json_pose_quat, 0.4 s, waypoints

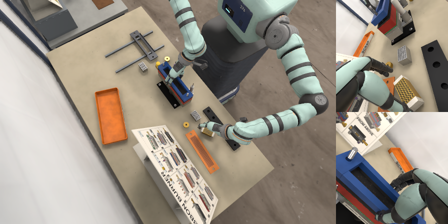R 513 116 126, 0 0 -100, 100 5 0, 47, tips 13 9 105, 18 68 106, 4 69 106. L 488 394 57, 0 0 -100, -55 84 0, 80, tips 13 7 104, 18 -85 106, 3 -86 106. Base. Camera 782 453 940, -18 -26 -95, -85 52 2
{"right": {"position": [0.513, 0.116, 0.126], "rotation": [0.000, -0.688, -0.726, 0.000], "gripper": 0.047, "thumb": [0.013, 0.009, 0.105], "index": [0.018, 0.068, 0.106], "middle": [0.004, 0.069, 0.106]}, "left": {"position": [0.488, 0.394, 0.057], "rotation": [0.002, -0.286, 0.958, 0.001], "gripper": 0.080, "thumb": [0.013, 0.007, 0.104], "index": [0.018, -0.085, 0.106], "middle": [0.003, -0.086, 0.106]}, "base": [0.000, 0.000, 0.000]}

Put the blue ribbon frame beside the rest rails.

{"right": {"position": [0.512, 0.116, 0.163], "rotation": [0.001, -0.687, -0.727, 0.001], "gripper": 0.032, "thumb": [0.014, 0.029, 0.102], "index": [0.018, 0.056, 0.104], "middle": [0.003, 0.060, 0.104]}, "left": {"position": [0.488, 0.394, 0.082], "rotation": [0.001, -0.286, 0.958, 0.000], "thumb": [0.013, 0.007, 0.105], "index": [0.018, -0.086, 0.106]}}
